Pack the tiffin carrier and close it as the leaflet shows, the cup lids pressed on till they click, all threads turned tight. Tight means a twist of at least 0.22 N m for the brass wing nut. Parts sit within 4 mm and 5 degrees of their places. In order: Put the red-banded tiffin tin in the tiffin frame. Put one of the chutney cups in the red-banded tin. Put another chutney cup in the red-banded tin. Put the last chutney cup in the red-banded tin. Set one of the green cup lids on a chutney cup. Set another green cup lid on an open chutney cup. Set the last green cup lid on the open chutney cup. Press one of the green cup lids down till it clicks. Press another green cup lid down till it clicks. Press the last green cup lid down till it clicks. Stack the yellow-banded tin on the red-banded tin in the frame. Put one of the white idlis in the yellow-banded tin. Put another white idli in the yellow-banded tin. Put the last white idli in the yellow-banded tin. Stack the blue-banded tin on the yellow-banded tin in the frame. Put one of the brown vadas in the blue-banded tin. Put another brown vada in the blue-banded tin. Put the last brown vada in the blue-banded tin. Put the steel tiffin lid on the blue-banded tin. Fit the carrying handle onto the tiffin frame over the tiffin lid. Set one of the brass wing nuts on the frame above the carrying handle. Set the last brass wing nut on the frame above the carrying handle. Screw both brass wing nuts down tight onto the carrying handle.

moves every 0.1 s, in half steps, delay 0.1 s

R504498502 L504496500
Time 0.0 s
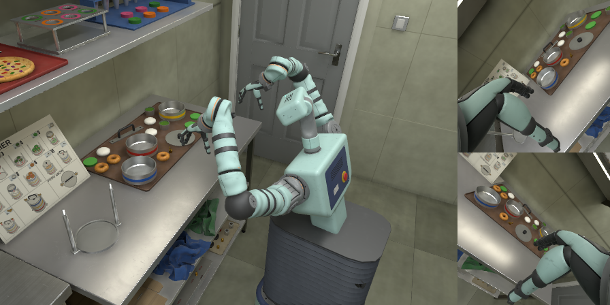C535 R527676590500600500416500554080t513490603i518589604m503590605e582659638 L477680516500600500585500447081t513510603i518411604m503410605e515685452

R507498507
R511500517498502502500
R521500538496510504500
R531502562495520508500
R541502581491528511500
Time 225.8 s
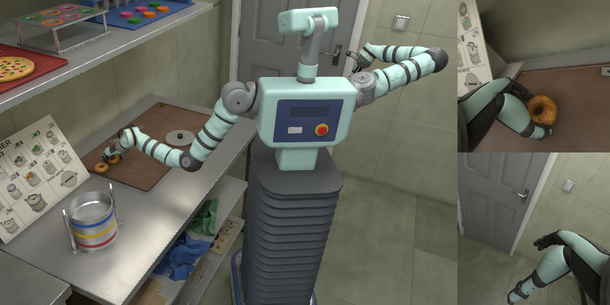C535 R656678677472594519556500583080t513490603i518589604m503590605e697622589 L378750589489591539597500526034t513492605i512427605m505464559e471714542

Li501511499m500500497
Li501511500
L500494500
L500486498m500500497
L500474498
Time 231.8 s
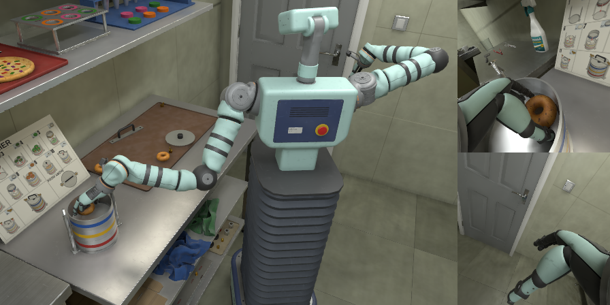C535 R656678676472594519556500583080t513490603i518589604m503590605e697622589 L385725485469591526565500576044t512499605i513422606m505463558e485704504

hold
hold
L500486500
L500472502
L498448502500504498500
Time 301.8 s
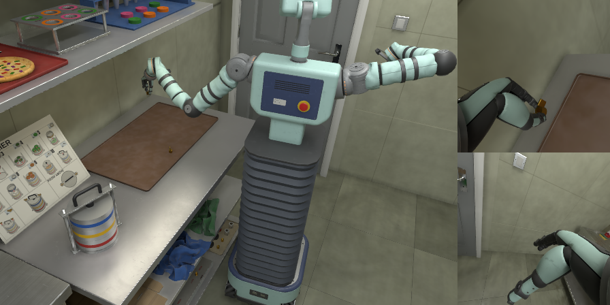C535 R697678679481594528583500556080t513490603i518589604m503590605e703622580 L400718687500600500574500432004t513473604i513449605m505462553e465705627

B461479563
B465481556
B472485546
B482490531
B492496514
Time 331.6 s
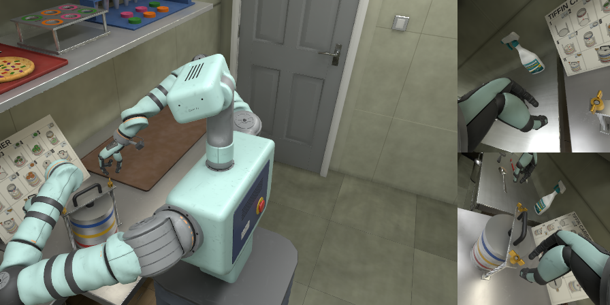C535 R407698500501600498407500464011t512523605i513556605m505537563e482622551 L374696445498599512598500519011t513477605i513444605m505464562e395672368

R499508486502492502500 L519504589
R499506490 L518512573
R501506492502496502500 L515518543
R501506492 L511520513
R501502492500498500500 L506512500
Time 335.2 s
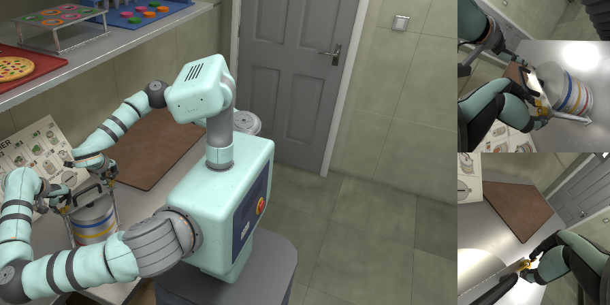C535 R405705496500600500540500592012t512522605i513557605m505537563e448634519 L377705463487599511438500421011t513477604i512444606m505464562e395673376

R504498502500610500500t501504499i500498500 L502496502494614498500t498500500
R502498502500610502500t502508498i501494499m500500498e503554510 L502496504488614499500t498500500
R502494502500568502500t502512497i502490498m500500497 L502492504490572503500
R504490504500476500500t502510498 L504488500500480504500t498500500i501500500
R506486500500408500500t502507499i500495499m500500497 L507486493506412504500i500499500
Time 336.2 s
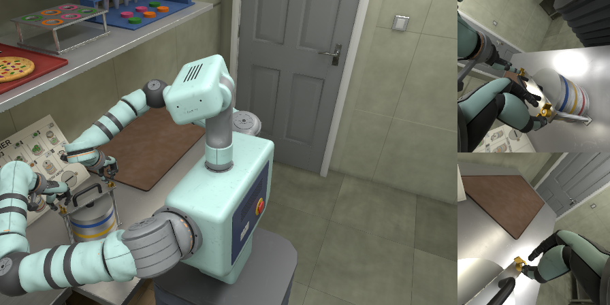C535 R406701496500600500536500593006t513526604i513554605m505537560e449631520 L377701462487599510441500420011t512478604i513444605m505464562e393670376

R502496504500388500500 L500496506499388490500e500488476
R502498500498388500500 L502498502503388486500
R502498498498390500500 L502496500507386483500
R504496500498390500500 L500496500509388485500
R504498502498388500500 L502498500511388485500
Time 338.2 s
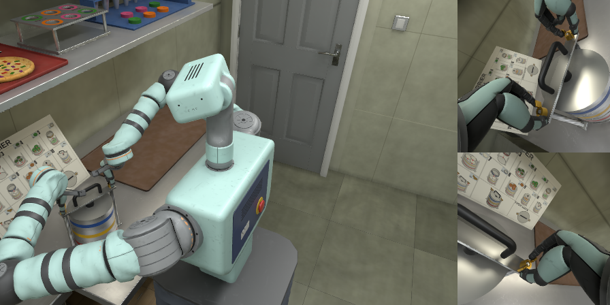C535 R405705496500600499451500587012t512521604i513556605m505537562e456630532 L377705463491600498525500403012t514478605i512444605m505464562e393667369

R506498500502548498500e480514476 L502496500500550506500t498499500
R504498502500538500500 L504496500500540504500
R504498502500536500500i500499499 L504496502500538504500
R504498502500536500500 L504498500500538504500
R502496500500546500500 L502498500500548504500t497498499
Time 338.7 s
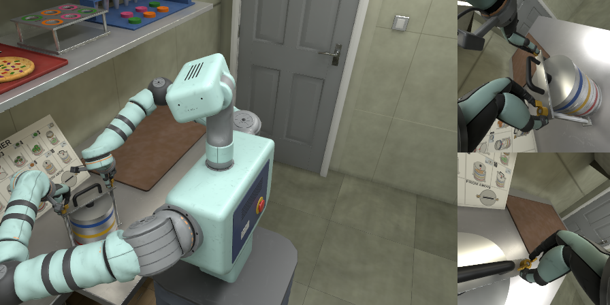C535 R406705496500600500502500600012t513522604i513556605m505537562e450633524 L377705463486599505473501404012t514478605i513444605m505464562e394668370

R502496500500576500500 L502498498500576502500
R502498502500602500500 L502496498498602502500
R502498502500610500500e486542481 L500496500496612500500
R502496502500612500500 L500498502494614498500
R504498502500612500500t501501500 L502496504490614499500
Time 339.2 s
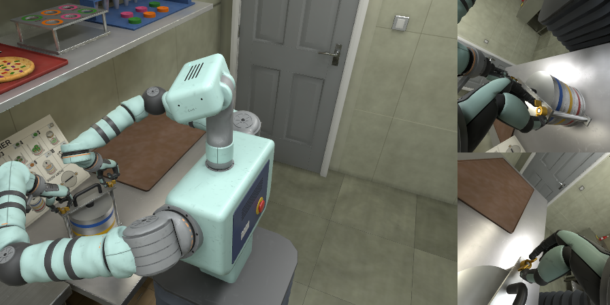C535 R405705496500600500572500569012t512522604i513556605m505537562e446639518 L377705463492599514413500451011t512477604i512443605m505464562e393667384

R504496502502582500500 L504492504490586501500
R504490502500494500500 L504490502498498502500
R504486500500418502500t503501500 L506486498504420502500t498500500
R504482494502390502500 L505484490508392503500
R504482494502388500500 L505484492506386504500
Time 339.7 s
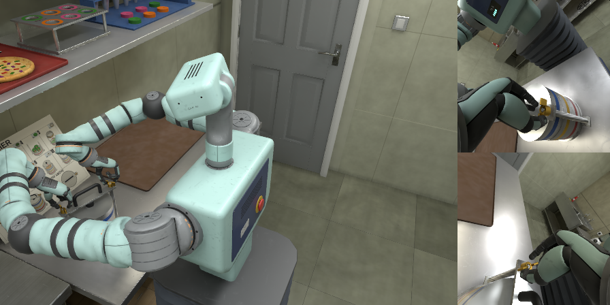C535 R405704497500600500588500548012t512522604i513556605m505537562e446640517 L377704464497599513403500477010t512477604i513444605m505464562e393663393

R504484500500388500500t499500500 L504484498502384502500t501501500
R504488504498388500500t499500500 L502486506500384498500
R503492508498388500500e529470540 L505492510500386494500e502488452
R502496506500388500500e534480549 L505496508499386490500t501500500e500486472
R502498502500388500500 L502496502501388486500
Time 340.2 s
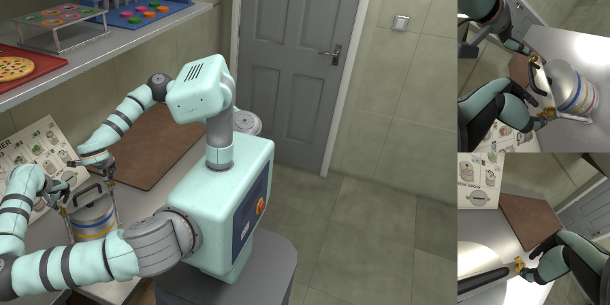C535 R405701496500600500497500600011t513523604i513556605m505537562e452628524 L377701463486599503476499403011t512478604i513444605m505464562e393664370

R502498498500388500500 L500496500505388484500
R502496498498390500500 L500496500509388485500
R504496500498390500500 L500496500513386487500
R504498502498388500500 L502498500515386487500
R502498504498388500500 L502498500515388491500
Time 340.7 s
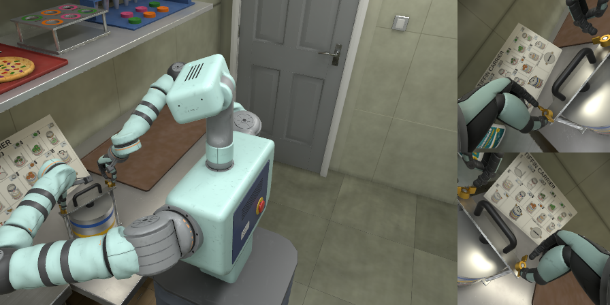C535 R406701496501600501410500544011t513523604i513556605m505537562e466625541 L377701463500600501575500434011t512478604i513444605m505464562e391660373

R502498504496392500500 L502498498514390495500
R500498502496404500500 L504498496512400499500
R496494500498446502500 L504496498506442502500
R496494498498484502500
L502498494
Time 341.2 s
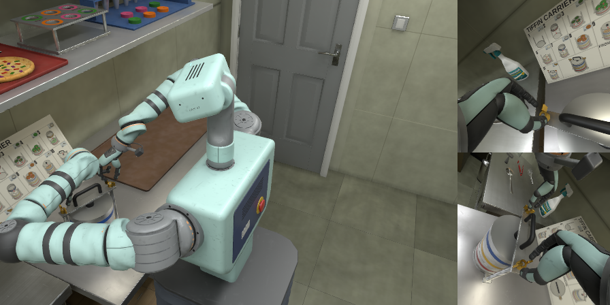C535 R406701497500600501409500458011t513523604i513556605m505537562e478625549 L377701464498599514599500516011t512478604i513444605m505464562e391656387

L502498494500498500500
hold
hold
hold
R502500500 L502500500
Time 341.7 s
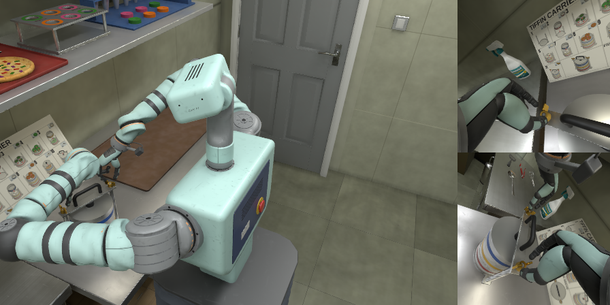C535 R406701496500600500410500457011t513523604i513556605m505537562e478626549 L377701463497599514598500518011t512478604i513444605m505464562e391656387

R500514500 L502514500
R502528498500508498500 L502526500498508498500
R504520498500546498500 L502518500494546498500
R502506498502588498500i500501501 L502504500490588501500
R500498498502608500500i500500501 L502498498486608505500
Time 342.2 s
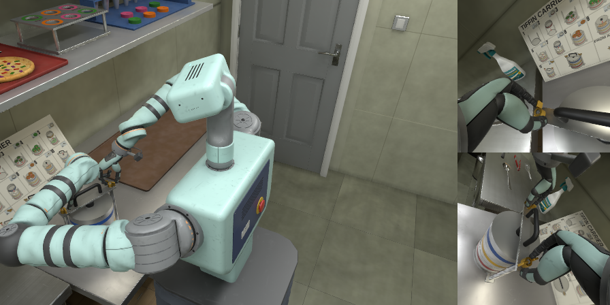C535 R406705497501600500404501471011t513523604i513556605m505537562e476629549 L377705464500599512600499503011t512478604i513444605m505464562e391660385

R500496498502612502500 L502496498485612507500
R502496502502614502500 L504498502485612511500
R502498504502614502500 L504498504489612515500t500498500i501503500
R502498502502614500500 L506496502493614515500t500494499i501507499m500500498
R504496502502614500500e442514432 L506498500495614516500t500492498i501508498m501500497
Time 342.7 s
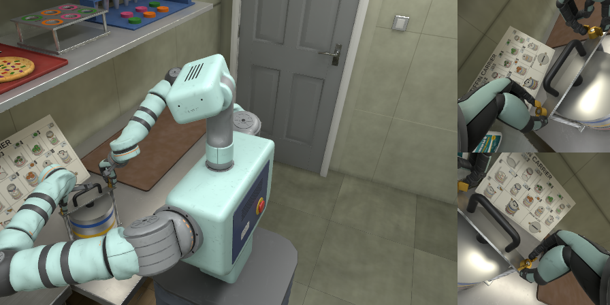C535 R405706496500600499429501570011t512522604i513556606m505537562e460630536 L377705463496600497551500414012t513478604i512443605m505464562e392662370

R504496500502612500500 L504498498499612514500t500493499
R504498500500612498500i499500499 L504496498501614512500t500497500i501504499m500500497
R504496500500614498500 L502496500503616508500t499499500i500502500m500500497
R504496502502612500500 L502496500502616502500t499500500i500501500
R502498502502612500500t502502500 L502496500500614500500m500499500
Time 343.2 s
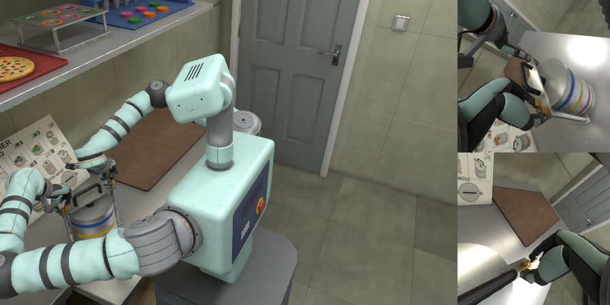C535 R405705496500600500530500595012t512522604i513557605m505537562e448634521 L377705463486599508448499415005t514473604i513447605m505464558e392664373

R502498502500612500500e489544485 L502496502496614498500t498502500i500499500
R504498502500610500500 L502496502490616499500m500500502
R504496504500600500500t503501500i500499500 L502496504488606501500m500500502
R504492504500524500500 L504490502496526502500m500500502
R504488502500436502500 L508486499504438504500t498502500m500500502
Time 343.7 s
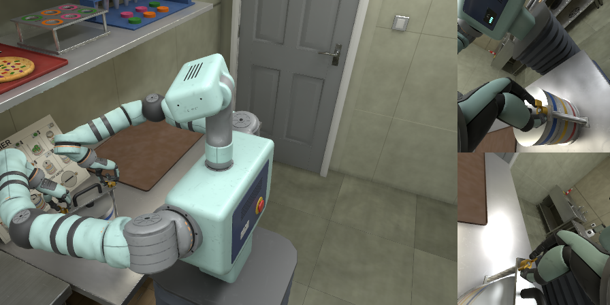C535 R405705496501600500598499521011t512523604i512557605m505537562e446645518 L377706463502599512400501504007t514474604i513445605m506463558e395659403

R504484494500394502500 L505484492506398504500t498503500i500499500
R503482492500386500500t502501500 L503482490506388504500m500500502
R504482498500386500500t499500500 L504484496504384502500
R502484504500388500500 L504486504500384500500m500500502
R503490508500388500500e527466536 L505490508498386496500
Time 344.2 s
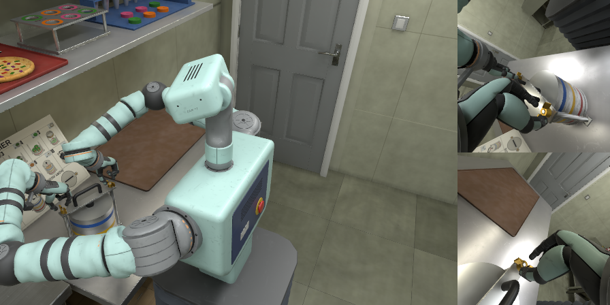C535 R405702496500600500546500589010t514523605i512556605m505537562e448632519 L377702463488599511432500427011t513478604i513444605m506464561e392663376

R505496508498390500500t499499500e534480549 L505496508499388492500
R502498502498390500500e541486557 L502496506501388488500
R502498500500390500500 L502496502503388486500
R502496498498390500500 L502496500507388485500
R502498500498388500500 L500496500511386485500
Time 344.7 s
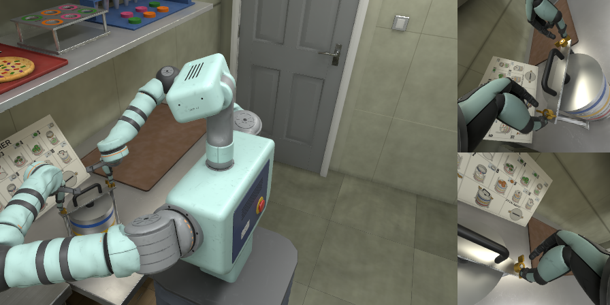C535 R405701497501600501442500582011t513523605i512556605m505537562e458625532 L377701463493600497534499406011t513478604i513444605m506464562e391655369

R504498502498388500500 L500496500515386487500
R504498504496390500500 L502498500515388491500
R502498504496392500500 L502498498514390495500
R500500502498396500500 L504498498514392499500
R498510500496432502500 L504510498508428501500
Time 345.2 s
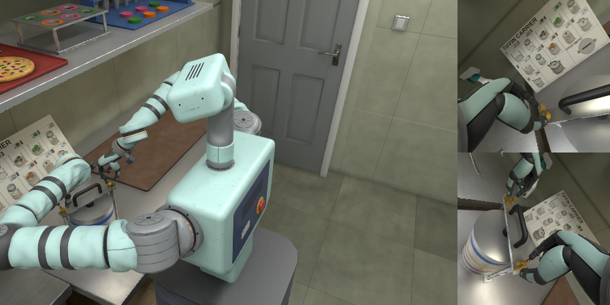C535 R406701496501600501401501487011t513522605i513556605m505537562e476627548 L377701463502599510599500485011t513478604i513444605m506464562e390652381

R496522500 L502526496
R500522498500532498500 L500522496494532498500
R502508496502582498500 L500508498490582499500
R500498496502608500500 L502498496486604503500t500499500
R500496498500612502500 L504496498485610507500
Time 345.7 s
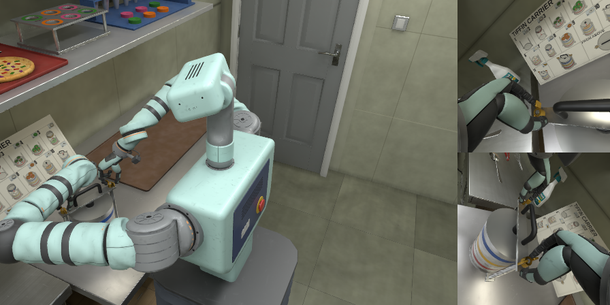C535 R406706497501600500401501486012t513522605i513557605m505537562e475630549 L377706464502600509599499487012t513478604i513444605m506464562e390655382

R500496502500614502500 L504496502485614511500
R502498504502614500500 L504498504487614513500
R502498504502614500500 L504498504491614515500t499500501
R504498502502614500500 L504496500495614514500
R504496500502612500500 L504496498499612514500i501502500
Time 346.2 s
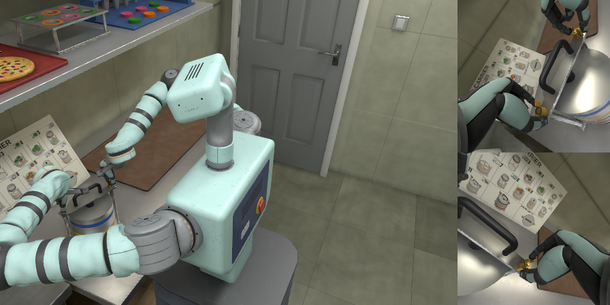C535 R405706497500600499442501582012t512522605i513556605m505537562e458630533 L377706463493600497535499406012t513478604i512443605m506464562e391656369

R504496500502612498500t501501500i500500501e459526443 L504496500503614512500e502510502
R504498502502614498500 L502496500503614508500e501536538
R504498502502612500500 L502498500502614504500i500502500
R502498502500612500500t502502500 L502498500500616500500t499499499
R502498502500612500500 L502496502496616498500i500502500
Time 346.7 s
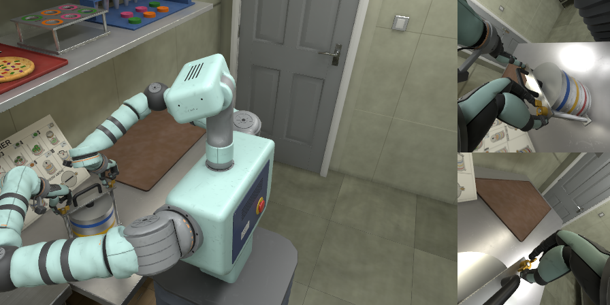C535 R405705496500600500546500589012t512522605i513556606m505537562e447636519 L377706463488599511434500425012t513478605i513444605m506464562e392662375

R504498502500612500500i499500499e496546496 L502498502492616499500
R504496502500608500500 L502496504488612501500
R504494504500542500500t503501500i500499499 L504492502492546503500t498499500
R504488504500448502500i500499499 L506488500502452504500i500501500
R504482496500398502500 L507484491508402503500i500499500
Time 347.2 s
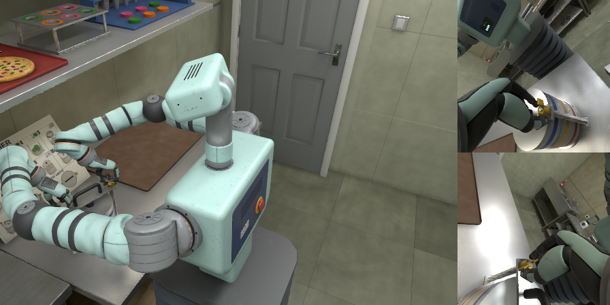C535 R405705497501600499598500522011t512523605i512556605m505537562e446645518 L377705464501599512400501503011t514478604i513445606m506464562e394658402

R503482492502386500500 L505482488508388503500
R504484496502388500500t500500499i500501501 L504484494504386504500t500500499
R502484502500388500500t499499500 L504486504500386500500t501500500
R503490508498388500500t498499500 L505490510498386496500t501501500e501480444
R503496508498388500500 L505494510497386492500
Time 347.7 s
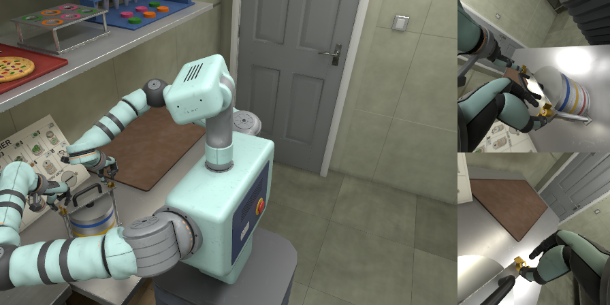C535 R405701496500600500530500595011t514523604i513557605m505537562e449630520 L377702462486599508446499416010t512477604i513444606m506464562e391660373

R502496504498388500500e538484553 L502496504501386490500
R502496500500390500500 L500496500503388486500
R504498498500390502500 L500496500507388483500
R504498498498388500500 L500496500511386485500
R502498502498388500500 L502496500513386487500
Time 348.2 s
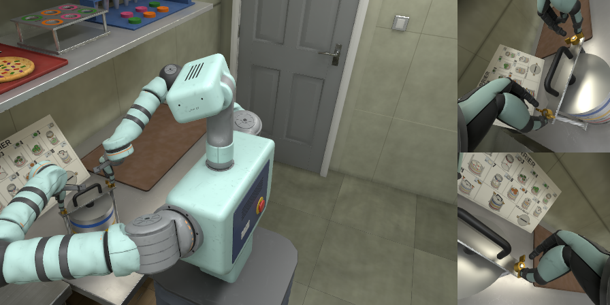C535 R405701496500600501429500571011t513523605i513557606m505537562e461625535 L377701463496600497549499413011t512478604i513444606m506464562e391653370

R502496504496390500500 L502498500515386489500
R502498504496392500500 L502498500516390495500
R502500502498396498500 L502496498512394499500
R498496500498422500500 L502496496508420499500
R494492500496466502500 L502498496504462502500
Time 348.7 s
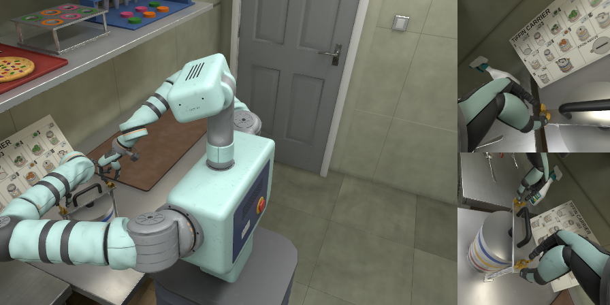C535 R406702497502600501404502472011t513523605i513557606m505537562e477626549 L378701464500599512600500501011t513478604i513444606m506464562e390649384

R498496498
L502498496
hold
R502498498500500500500
R502500500 L502500500
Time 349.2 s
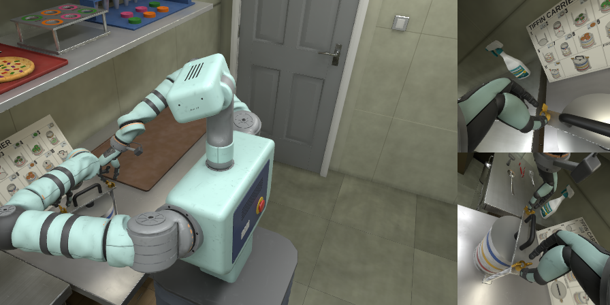C535 R406701497500600500409500458011t513523605i513557606m505537562e478625549 L377701463497599514598500517011t513478604i513444606m506464562e390647388

R502514500 L502514500
R502528498500508500500 L502526498498508498500
R504522496502546500500 L500518498494546498500
R504506496502586500500 L500504498490586501500
R500494496500606502500 L502498498486606503500
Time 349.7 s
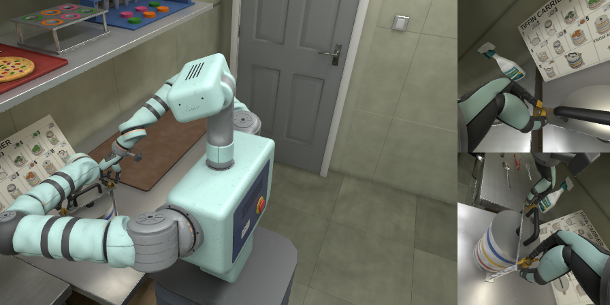C535 R406706497501600500404501472011t513523605i513557606m505537562e476629549 L377706464500599511600500502011t513478604i513444606m506464562e390652385

R500494498500614502500i500499499 L504496498485612507500
R500496500502614500500 L504496502487614511500
R502498502502614500500i499499499 L504498504489614513500
R502498504502614500500 L504498502491614515500i500502499
R504496502502614500500t501501500 L506496500495614516500
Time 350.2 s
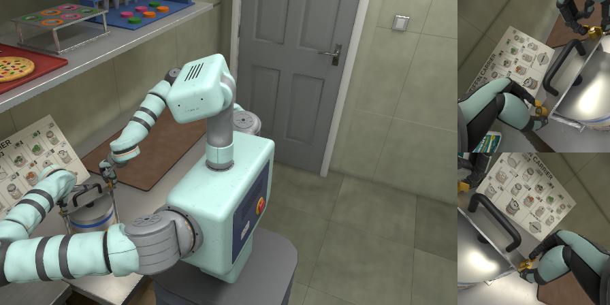C535 R405706496500600499429501570012t512522605i513556605m505537562e460630536 L377706463497600497551499414012t513478604i513443606m506464562e391654370

R504496500502614500500e451520438 L504496498501614514500t499499500
R504496500502612498500 L504496498503614512500
R504496502500612498500 L502496500503614508500
R504498502500612500500t502502500i500500501 L502498500502616504500
R504498502502612500500 L504496500500616500500t498500500
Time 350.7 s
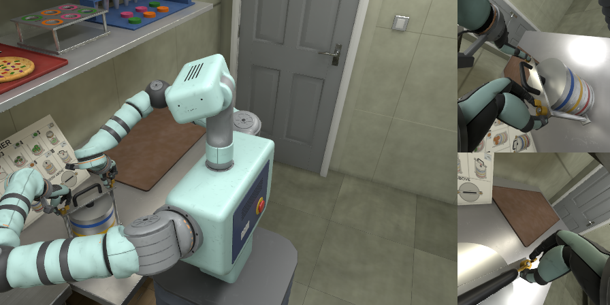C535 R405706496500600499530501595012t512522605i512556605m505537562e448635521 L377706463486599508448499415011t513477604i512443605m506464562e391659372

R502496502502612500500e489542483 L502496502496614498500i500502500
R502498502500610500500i500499500 L502496504490614499500
R504498502500600500500t503501499 L504494504488604499500e531482642
R506494504500524500500i500498499 L504492502494528502500i501502500
R504488502500434502500 L506488500504438504500i500501500
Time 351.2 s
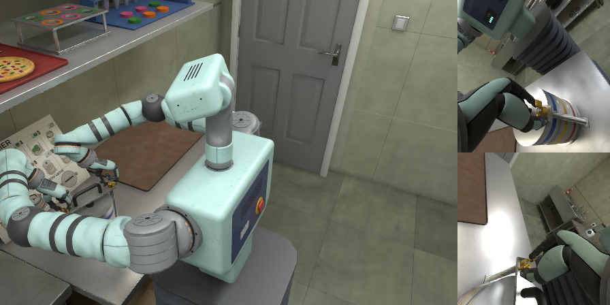C535 R405706496501600500598499521011t512523605i513557606m505537562e446645518 L377706463502599512400502504011t513478605i512444605m506464562e394658403

R504482494500396502500 L505484490508396503500i500499500
R503480492500388500500i500501500 L505482488506386504500t499499500
R504482498500386500500t499500500 L504484496502386504500t501500500
R502486504500386500500 L504486506500386500500t501500500
R503492508500388500500 L505490510498386496500
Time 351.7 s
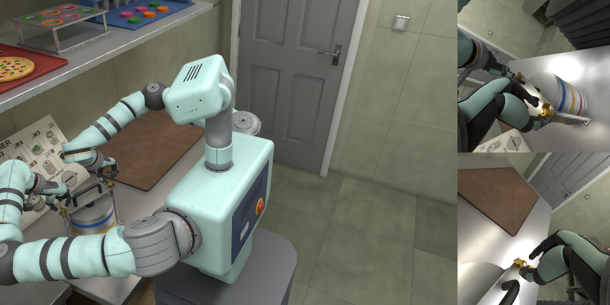C535 R405702496500600500546500589010t514523604i513556605m505537562e448632519 L377702462488599510432499427011t512477605i513444605m506464562e391662376

R503496508500390500500e532476544 L505494508499386492500
R502496502498390500500e541486557 L502496504501388488500
R502496498498390500500 L502496500503388486500
R502496498498390502500 L502496500507388485500
R504500500498388500500 L502498500511386485500
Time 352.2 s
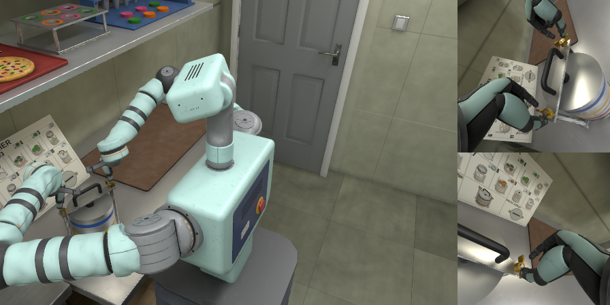C535 R405701496501600500442500582011t513523604i513556605m505537562e458625532 L377701463493600496534499406011t513478605i513444605m506464562e391653369

R504500502498388500500 L500496500515386487500
R502498504498390500500 L502496500515388491500
R502498504498392500500 L502498500514388495500
R502500502496396500500 L502498498512392499500
R498510502496430500500 L502510498508430501500
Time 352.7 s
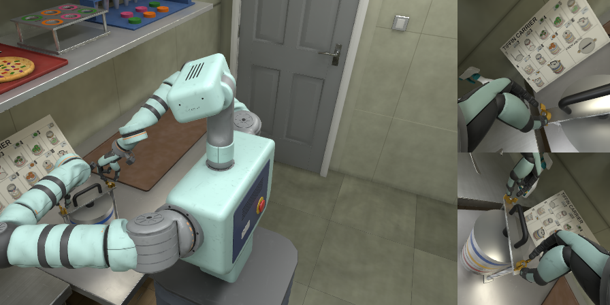C535 R406702496501600501401501487011t513523604i513556605m505537562e475627548 L377702463502599510599499486011t513478605i513444605m506464562e390650381

R496522500498478502500 L502526496
R500522496500534498500 L502522496494532500500
R500508496500582498500 L502508496488580499500
R500496496500606502500 L502498496486604501500
R500496498500612502500t499499501 L502496498487612507500
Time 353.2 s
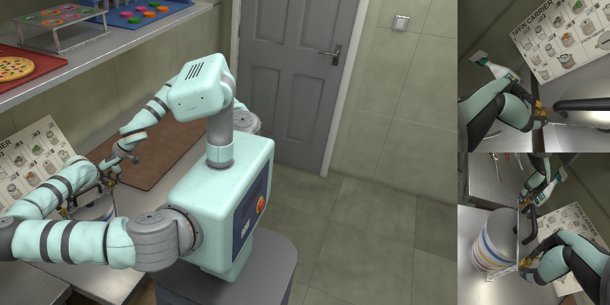C535 R406706497501600500401501486011t513523604i513557605m505537562e475630549 L377706464502600509599499487011t513478605i513444605m506464562e390653382

R500496502502614502500i499499500 L504496502487612511500
R500496504502616500500 L504498504487612513500
R502498502502614500500 L504498502491612515500
R504498500502612500500 L506496500495614514500i501502500
R504496502502612500500 L504496498499614514500t499499500
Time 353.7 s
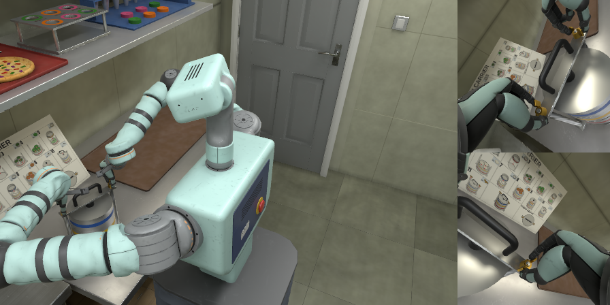C535 R405706496500600499442501582012t512521605i513556605m505537562e457630533 L377706463493600497536499407012t513478605i512443605m506464562e391654369

R504496502502612498500t501501499e459528445 L504496500503614512500e502512502
R504498500500612498500t502502499 L502496500503614508500e501538536
R504498500500612500500 L502496500502614504500i500503500
R504498502502612500500 L502498500500616500500t498500500
R504496502500612500500 L502496502498616498500
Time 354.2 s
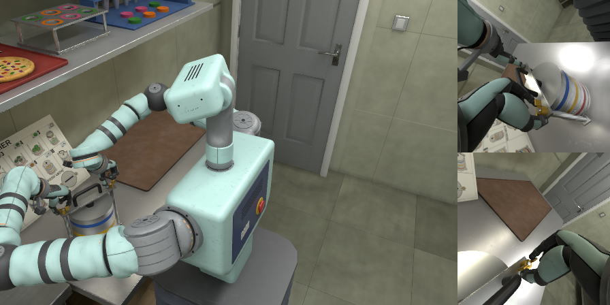C535 R405706496500600500546500589012t512522604i512556605m505537562e447636519 L377706463488599511434500425011t513477605i513443606m506464562e391661375

R502496502500610500500 L504496502492614499500t498500499
R504498502500608500500t502501500 L504496504488612501500
R504494502500542500500 L504492502494544502500
R504488502500450502500 L506486500502452502500e490520445
R504484496500400502500 L505484492506402504500i500499500e483532385
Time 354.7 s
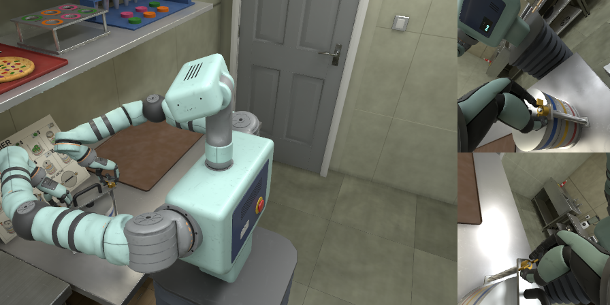C535 R405706497501600499597500522011t512522604i512556605m505537562e446644518 L377706464501599512400501503011t513478604i513445606m506464562e394658402

R504482494502386500500 L503484490508386505500e488522379
R504482496502386500500 L504484496504384504500t501500501
R502484502500388500500t499500500 L504484502502386500500
R503490508498388500500 L505490508500386496500
R503494508498388500500 L505494510497386492500
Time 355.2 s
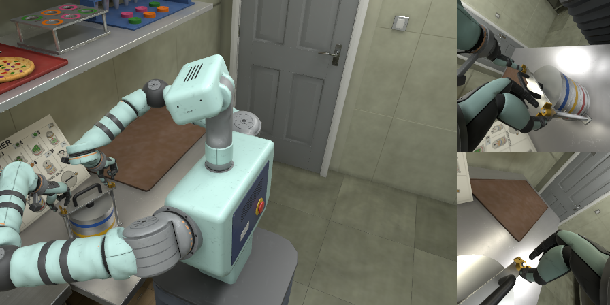C535 R405702496500600500530500595011t514523604i512556605m505537562e449630520 L377702462486599508446499416011t512478604i513444606m506464562e391661373

R502498504500388500500e538482553 L504496506501388488500
R502498500500390502500 L502496502503388486500
R502496498498390500500 L502496500507388485500e497496516
R504496500498390500500 L500496500511386485500
R504498502498390500500 L500496500513386487500
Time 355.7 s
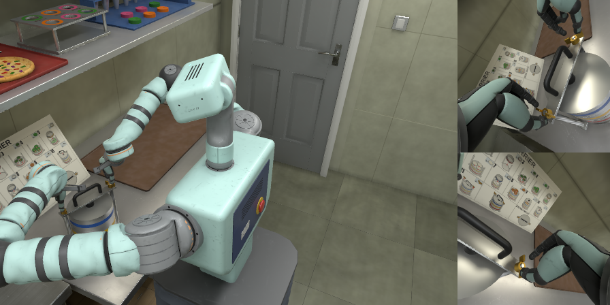C535 R405701496501600500429500570011t513523604i512556605m505537562e461625535 L377702463496600497549499413011t512478605i513444606m506464562e391653370

R502498502498388500500 L502496500515386491500
R502498502496390500500 L502498498516388495500
R502500504496392498500 L504498498514390497500
R498496502498424500500 L502498498508420499500
R494492500496470504500 L502498496502466502500
